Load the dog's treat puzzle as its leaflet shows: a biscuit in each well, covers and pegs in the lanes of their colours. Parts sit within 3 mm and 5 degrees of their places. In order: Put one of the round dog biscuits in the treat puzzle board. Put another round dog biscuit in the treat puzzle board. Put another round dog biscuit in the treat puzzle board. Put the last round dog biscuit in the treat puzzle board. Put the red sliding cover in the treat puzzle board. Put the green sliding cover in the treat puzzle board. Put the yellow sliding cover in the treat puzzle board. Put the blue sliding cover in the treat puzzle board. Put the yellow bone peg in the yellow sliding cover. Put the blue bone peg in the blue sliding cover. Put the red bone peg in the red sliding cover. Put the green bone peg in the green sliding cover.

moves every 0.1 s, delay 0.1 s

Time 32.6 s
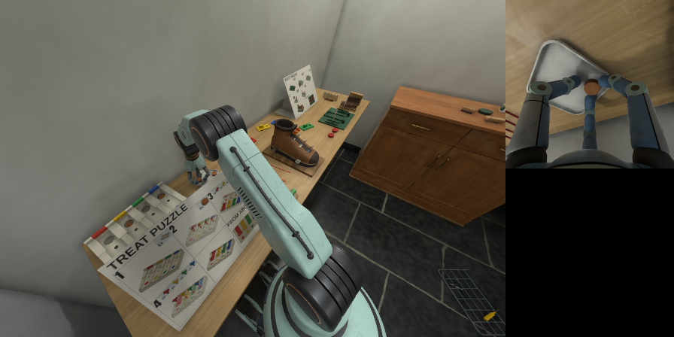C547 R429663387500600500400500502031t500476646i520512646m479512646e477555329

Ri496498500
Rt500505500i496498500m504498500
Rt500504500i496498500m504498500
Rt500501500i499500500m501500500
R500500500500500499500t500503498i495497497m505497497
Rt500507496i490494494m510494494
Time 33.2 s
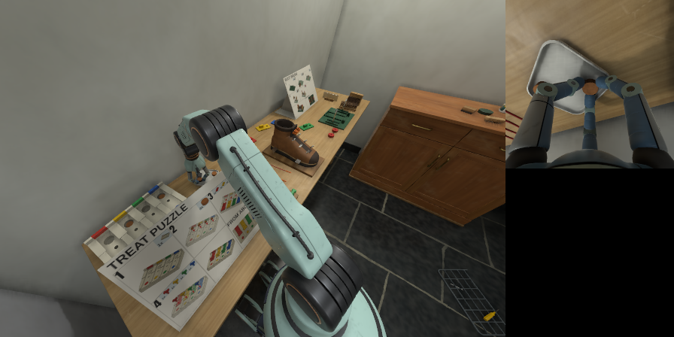C547 R429663387500600500400500502022t500482647i517510647m483510647e477554329

Rt500509495i487492493m513492493
Ri488493494m512493494
hold
Ri488494494
hold
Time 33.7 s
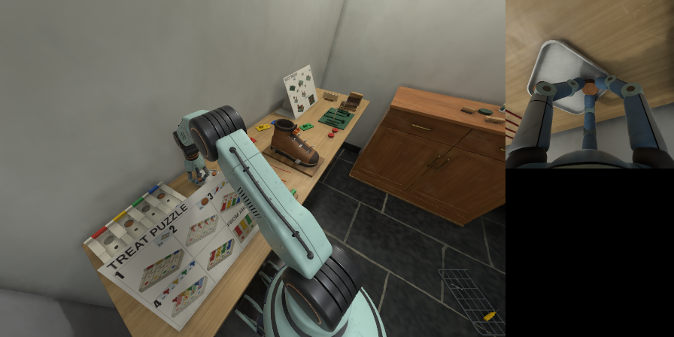C547 R429663387501600500400501502020t500483646i516509646m484509646e477555329

R500499500
R499490499
R497481496500501500500
R490479487500502500500
R482480477500502500500
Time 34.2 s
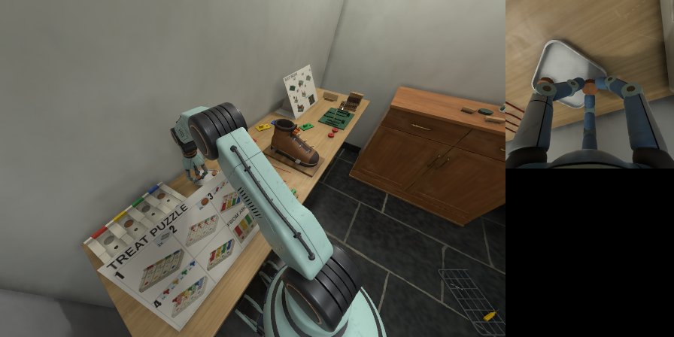C547 R428658385501600500400501503020t500483646i516509646m484509646e477552328

R472482466500504500500
R465483458499507500500
R462486454499508500500
R462488455500507500500
R462491454499507500500
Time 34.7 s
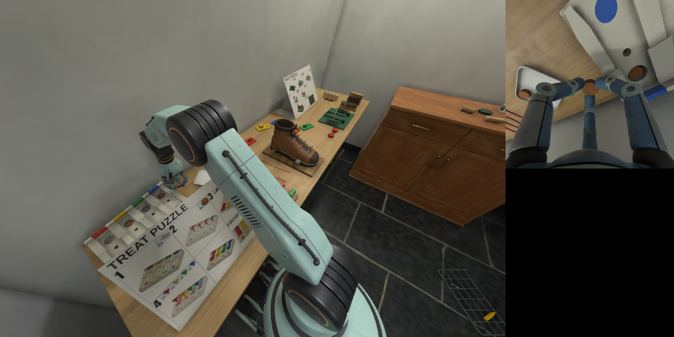C547 R409648362501600501401501515020t500483646i516509646m484509646e471546314

R462493454499508501500
R461495454499508501500
R461496453499507500500
R461499453500507500500
R462500454500508500500
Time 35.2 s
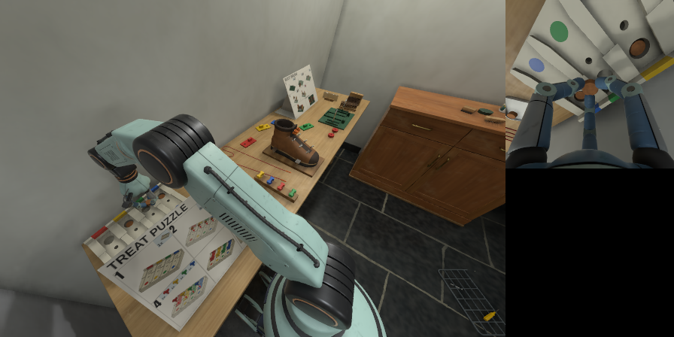C547 R390645339501600500404501528020t500483646i516509646m484509646e464548305

R461501453499508501500
R462502454499507501500
R465503458499505500500
R470502464500504500500
R477502473
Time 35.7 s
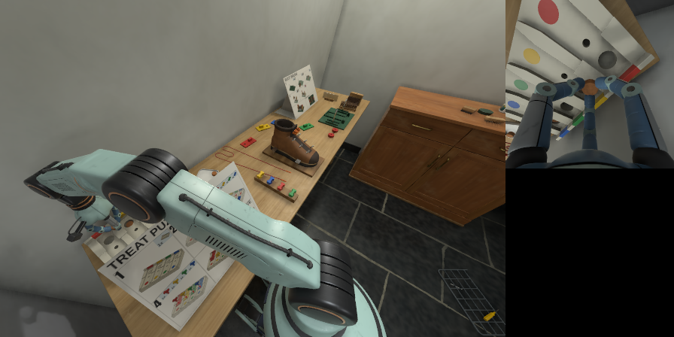C547 R370646314501600500408501540020t500483646i516509646m484509646e452558294

R485501482500501501500
R493501492
R498500498
hold
hold
R501506500
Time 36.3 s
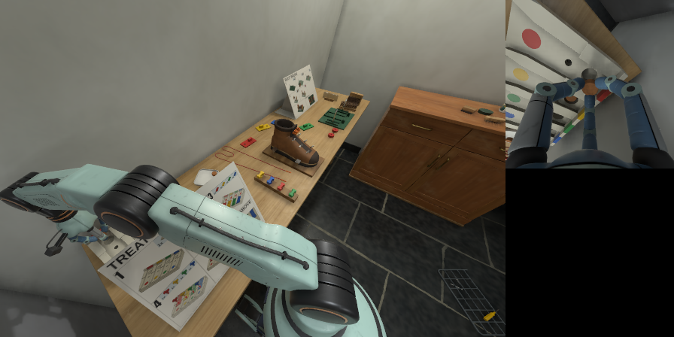C547 R365647307501600500409500541020t500483646i516509646m484509646e448564290

R501511499
R501512500500500501500
R500510500
R500505500
hold
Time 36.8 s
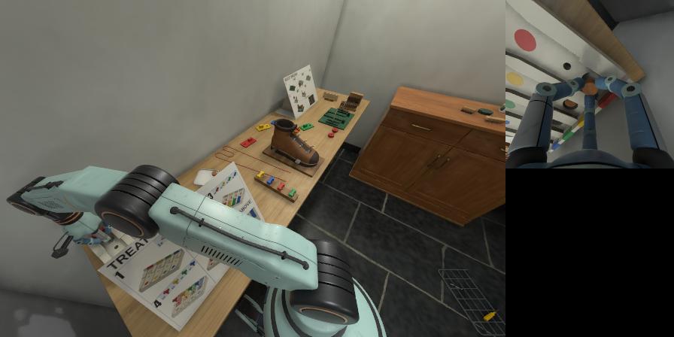C547 R365651307500600500409500541020t500483646i516509646m484509646e448565290

hold
Rt500506498i491495496m509496496
Rt500502499i497498499m503499499
Rt500499500i501501500m499500500
Rt500497500i503502500m497501500
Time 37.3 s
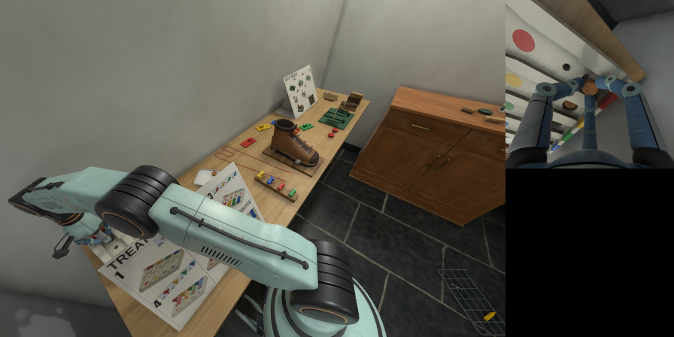C547 R365652307500600500409500541021t500482646i516509646m484510646e448565290

Rt500495500i504503500m496502500
Rt500491500i508505500m493504500
Ri506504500
Ri504502500
hold
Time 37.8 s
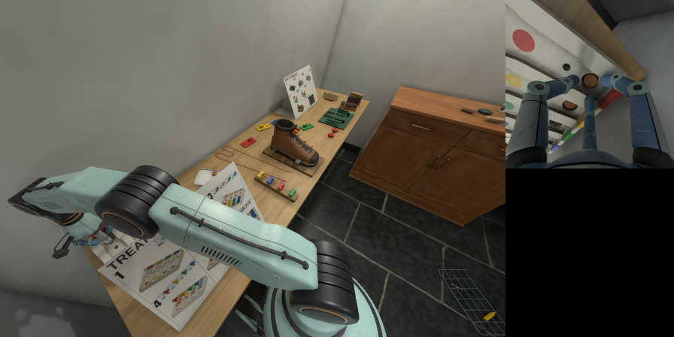C547 R365652307500600500409500541038t500473646i523514646m477513646e448565290

hold
hold
R502492503i499499500m501500500
R506484507t500504499i494497498m506497498
R515486516500502500500t500504500i497498500m504498500
R525492526499504500500t500499500i499500500m500500501
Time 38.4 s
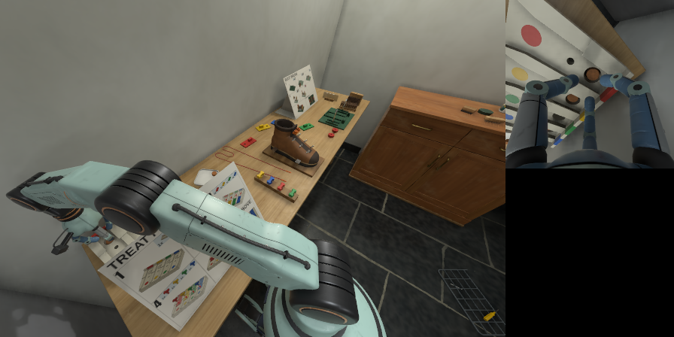C547 R367648309499600500409499542035t500474646i522512646m478513646e449562291

R534495537499506500500t500502500i496498499m503498499
R540496543500508499500t500501501i500500501m500500501
R542498545500509499500t500503500i497498499m504498499
R541500546500509500500t500506498i493496497m508496497
R541501546500509500500t500500501i501501500m499500500
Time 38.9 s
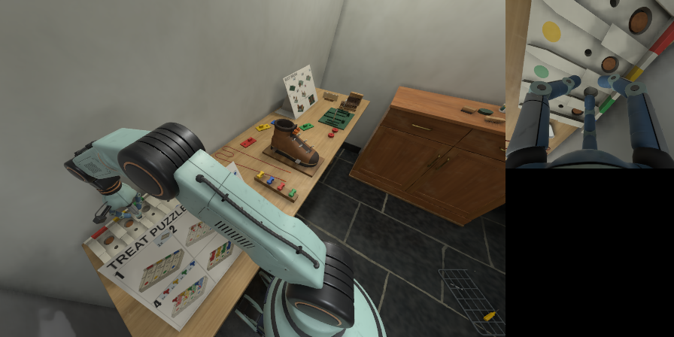C547 R387646331499600499416500554030t500476646i519511646m480511646e460549300

R541501545500510499500t500499501
R542502546501510499500
R542503546501509499500
R542505546500509499500m499501501
R541506545500509500500
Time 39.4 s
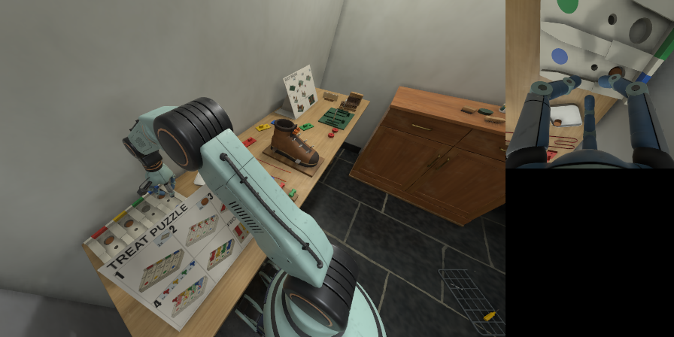C547 R409647357500600499427500568031t500476647i520512646m479512646e472543311

R542507546500510500500
R541507545501510499500
R541509545501509499500
R540509545501509500500
R537509542500507500500
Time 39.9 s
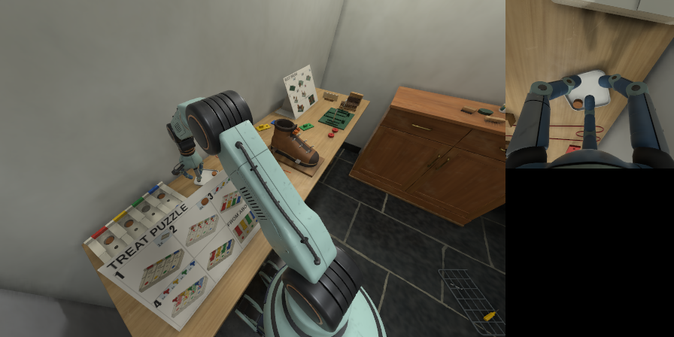C547 R432651382500600499440500580032t500476647i520512646m479512647e480544322

R532509535500505499500i500500501
R523507526
R515504517501501500500
R508503508
hold
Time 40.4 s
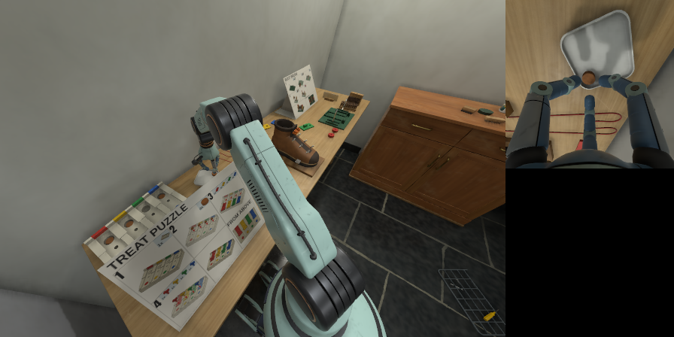C547 R445655397500600499446500584032t500476647i521512647m479512647e486549332

R500500500
hold
R500501500
R499507498
R498513497500501499500
R497513498
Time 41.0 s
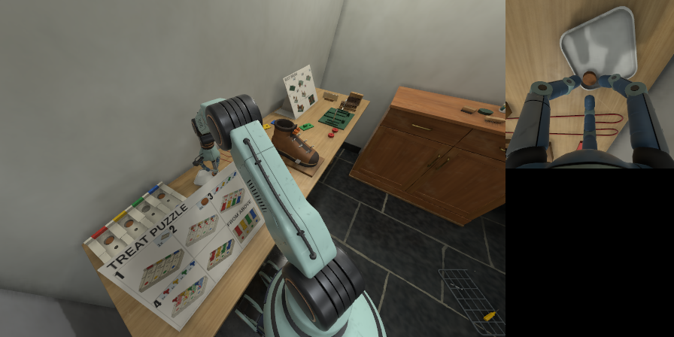C547 R445657397500600500446500584032t500476647i521512647m479512647e486550332

R498510498
R498507497
R497505497
R497506497
R498506498
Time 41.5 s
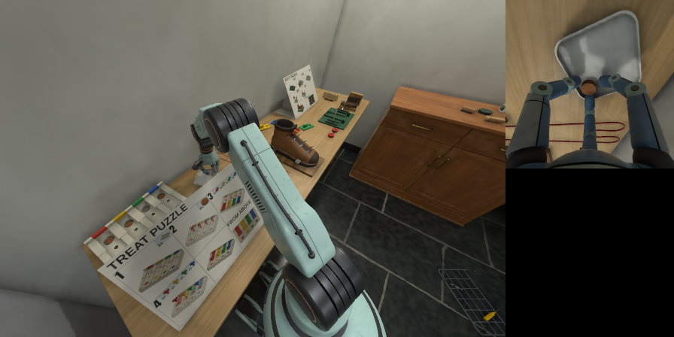C547 R444661396501600500446501584032t500476647i521512647m479512647e484552333

hold
R500501500
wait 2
Rt500505500i495497500m505497500
hold
Rt500505500i495497500m505497500
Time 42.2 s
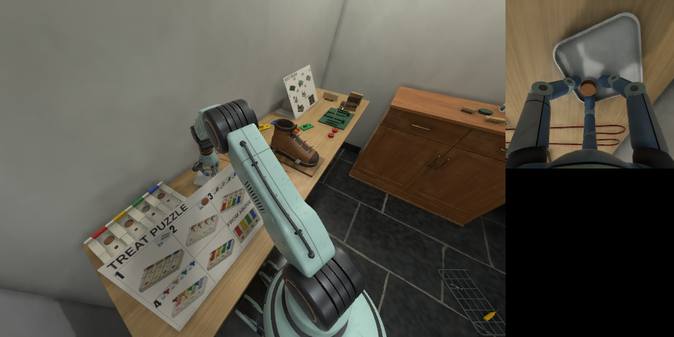C547 R444663395500600500446500584028t500478647i519511647m480511647e484553333

Rt500501500i495497500m501499500
Ri495497499
Ri495497499
Rt500504499i497498499m505497498
Rt500508497i494496496m510495495
